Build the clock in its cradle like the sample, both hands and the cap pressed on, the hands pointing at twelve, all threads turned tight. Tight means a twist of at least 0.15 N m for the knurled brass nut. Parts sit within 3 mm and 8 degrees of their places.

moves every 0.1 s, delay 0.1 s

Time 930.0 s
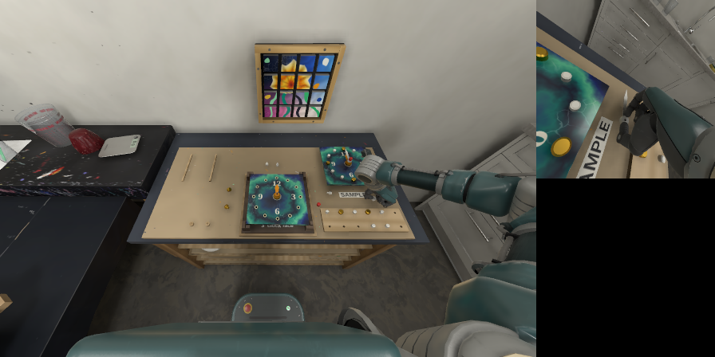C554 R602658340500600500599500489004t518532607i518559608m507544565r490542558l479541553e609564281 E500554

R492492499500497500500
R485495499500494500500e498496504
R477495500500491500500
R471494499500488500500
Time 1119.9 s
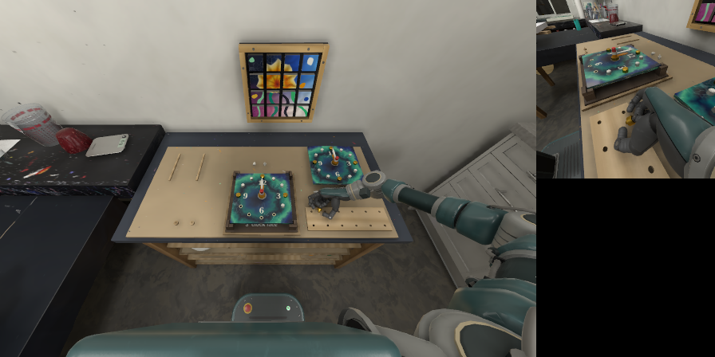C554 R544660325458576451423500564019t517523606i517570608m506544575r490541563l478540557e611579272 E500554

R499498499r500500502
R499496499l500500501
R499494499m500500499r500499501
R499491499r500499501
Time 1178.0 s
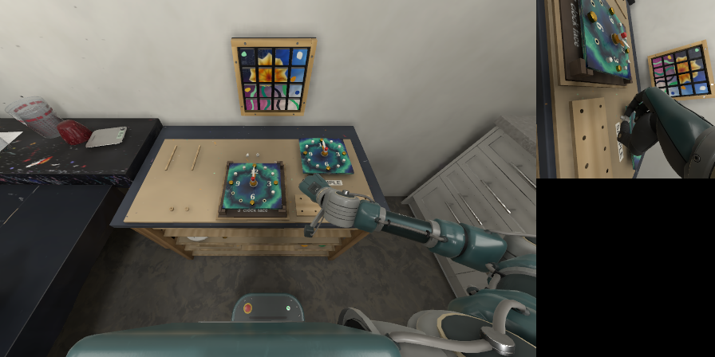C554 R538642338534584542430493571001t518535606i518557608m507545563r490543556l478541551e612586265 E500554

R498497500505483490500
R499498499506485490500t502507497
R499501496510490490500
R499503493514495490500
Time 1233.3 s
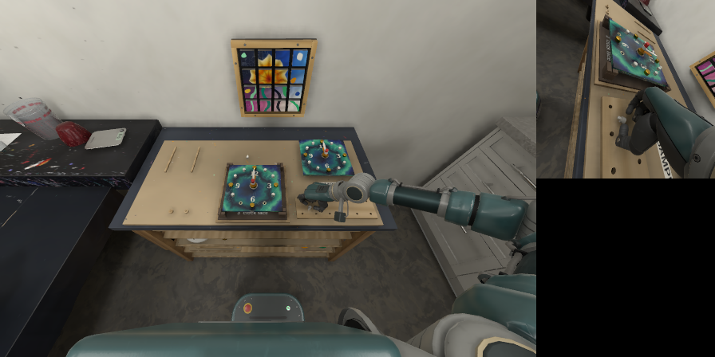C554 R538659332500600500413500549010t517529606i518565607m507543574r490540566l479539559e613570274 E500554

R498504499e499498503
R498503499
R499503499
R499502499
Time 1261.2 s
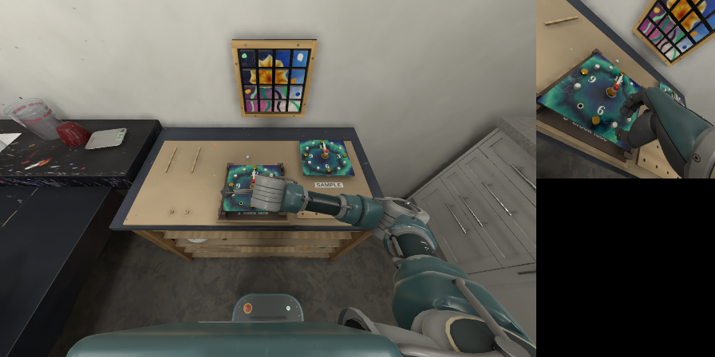C554 R493638332500600500500500600028t515525624i524568625m506568625r490540565l478539559e575605294 E500554

R499495499
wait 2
Rt500499501i500502501
Rt499491502i499511502m500493496
Rt499478502i496524502m499479477
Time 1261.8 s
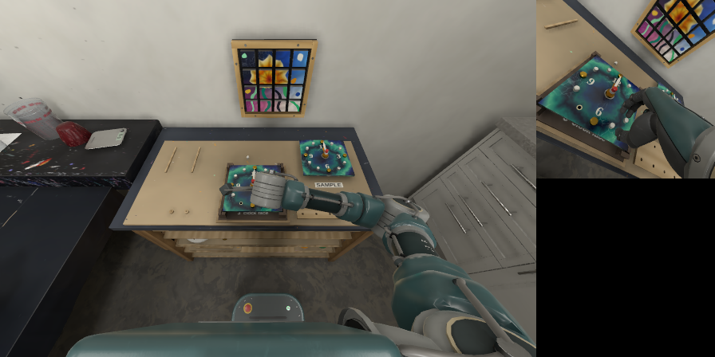C554 R493636332500600500500500600030t515524625i524570626m506568625r490540566l479539560e575604295 E500554

Rt500470499i494529499m500477462
Rt501473497i495524496m500488461
Ri496513496m501497475
Ri497505498
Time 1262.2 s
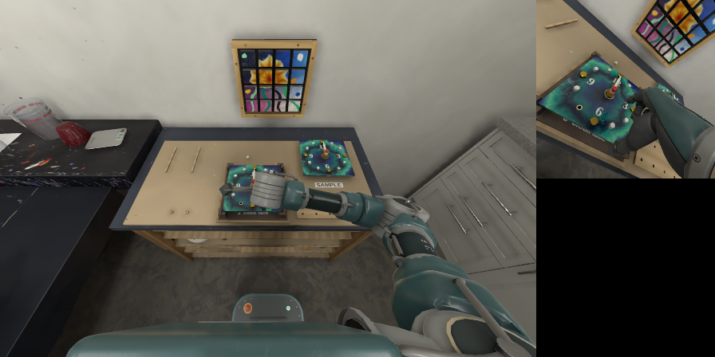C554 R493636332500600500500500600068t515490624i517602625m506545579r490540566l479539560e575604295 E500554

Rm500499495
hold
B501502500
B504508500
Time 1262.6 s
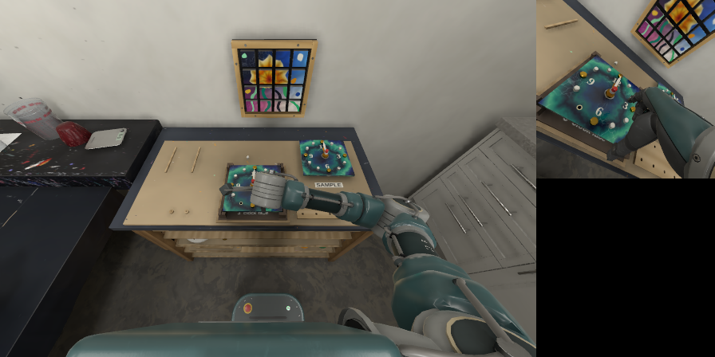C554 R493636332500600500500500600071t515488623i515605624m506544574r490540566l479539560e574604295 E500554

B509519500
B515531500
B520541501
B524549501
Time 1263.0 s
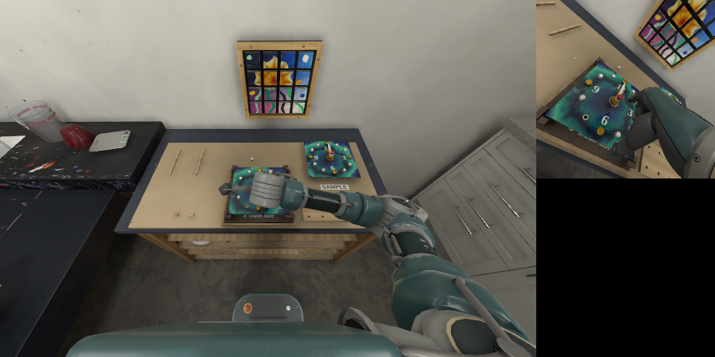C554 R492636332500600500500500600071t515488623i515605624m506544574r490540566l479539560e575604295 E500554

B527555500
B529559500
B530561500
B530562501
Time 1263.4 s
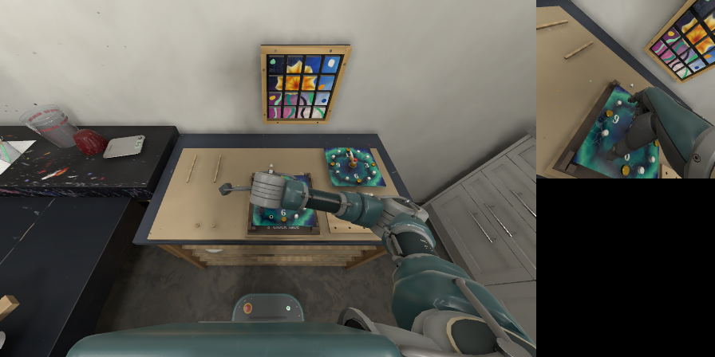C554 R493636332501600500500500600071t515488623i515605624m506544574r490540566l479539560e574604295 E500554

B529561500
B528558500
B525552500
B522545501
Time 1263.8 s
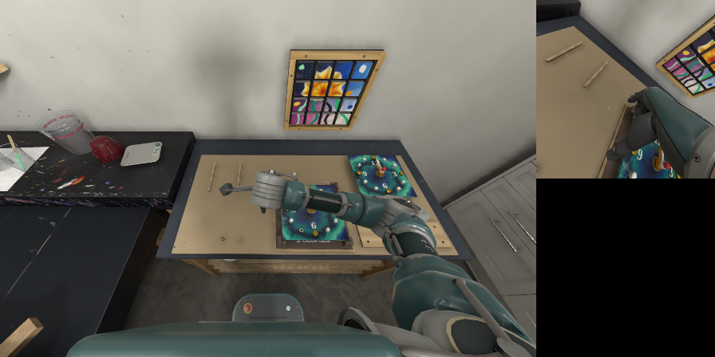C554 R494636332501600500500500600071t515488623i515605624m506544574r490540566l479539560e578604294 E500554

B518536501
B513526500
B508516499
hold
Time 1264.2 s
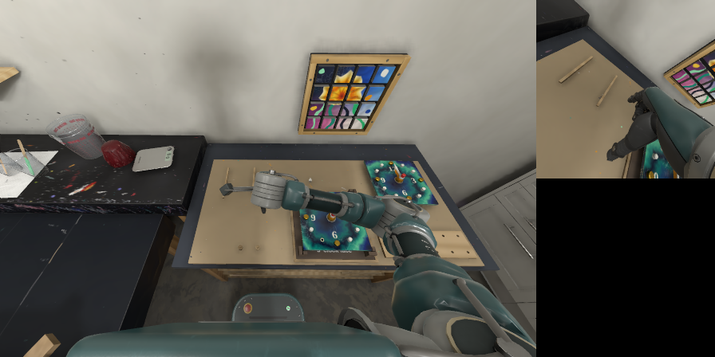C554 R494636332501600500500500600071t515488623i515605624m506544574r490540566l479539560e576604294 E500554

hold
hold
hold
hold
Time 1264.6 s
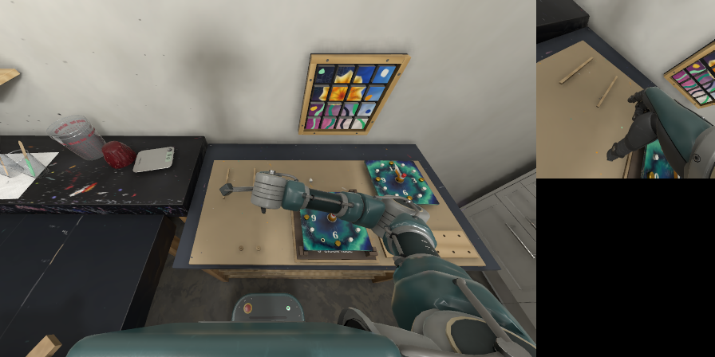C554 R493636332500600500500500600071t515488623i515605624m506544574r490540566l479539560e574604295 E500554

hold
hold
hold
R504501502500504500500t499505501i500499500
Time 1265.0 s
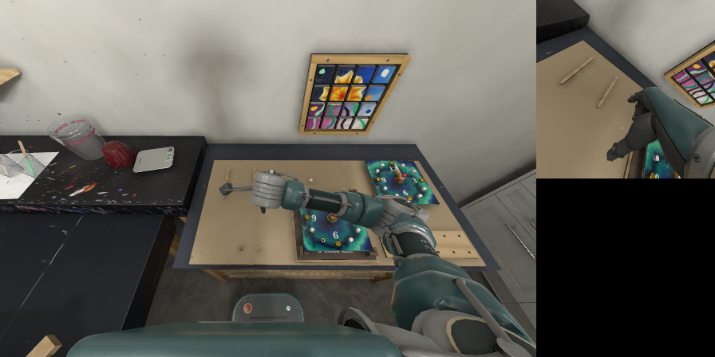C554 R493636332501600500500500600071t515488623i515605624m506544574r490540566l479539560e575604295 E500554

R509503505500509500500t500510501i500494501
R513504508500513500500t500514500i500489501
R515505510500515500500t500512497i500490500
R517506511500517500500t500511491i500493498
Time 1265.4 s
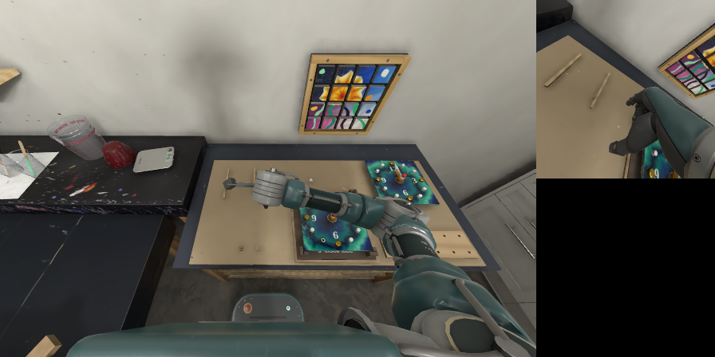C554 R497637335500600500513500599052t516501624i515594626m506544574r490540566l479539560e575605294 E500554

R519506512500518500500t500512484i500492490
R519506512501518500500t501509486i501489482
R519506513501519499500t501510491i501490485
R519506513500519499500t501511497i501490492e498501500
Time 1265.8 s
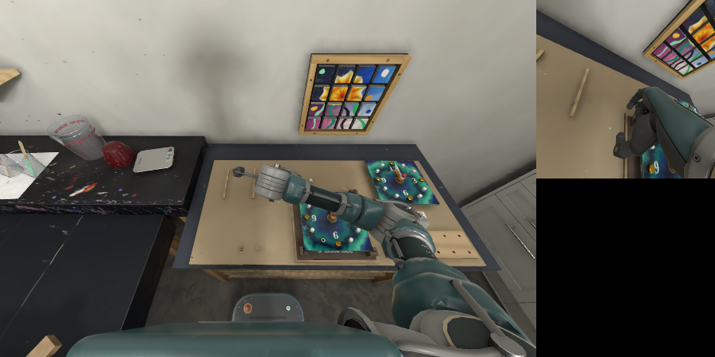C554 R507640341500600500541500591029t517517607i516578609m506544574r490540566l479539560e575607292 E500554

R519506513500519500500t500506499i500493499e499500500
R520506513500518500500t500502499i500499499l500500499
R520506512500518500500t499497500i500498500l500499500
R519506512500519499500t500499500i501496500
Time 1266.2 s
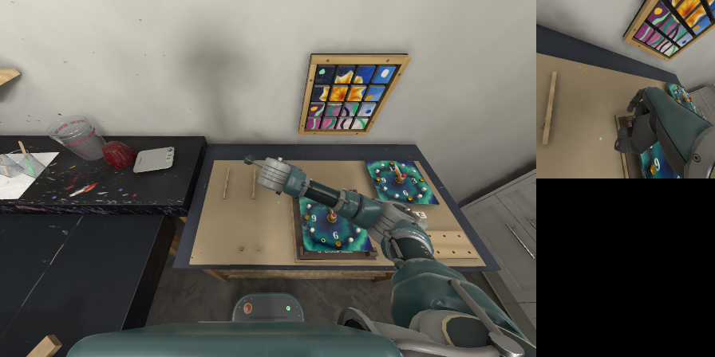C554 R515643346500600500563501577021t517522606i516573608m506544574r490540566l479539559e574608292 E500554

R519506512500519499500t500501500
R519506513501519500500t501503500i500499500
R519507513501518500500t500504499i500496498m500500499r500500499l500501499e497500502
R519508512500518500500t500501500i500499500m501500500r500500501l500501500e499495506
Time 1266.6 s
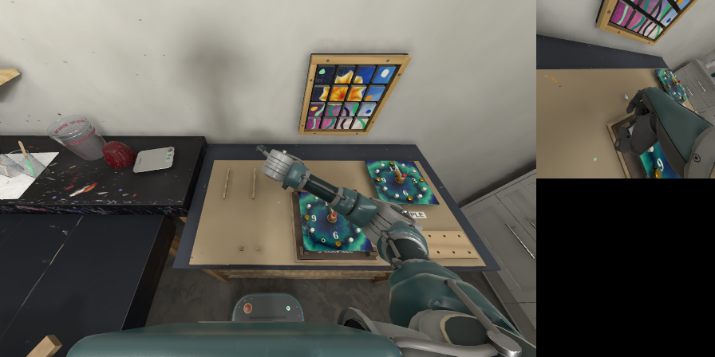C554 R523646352500600500582500558016t517524606i517569607m506544574r490540566l479539559e572609292 E500554

R519508512500519500500i500498500r500500501e500491509
R520509513500519500500t501504499i501495499m500500498r500500498l500500498e499492508
R520511513500519499500t501501500i500501500m500500501r500500499l500499500e497495506
R519513513500518500500r500500501e494499504
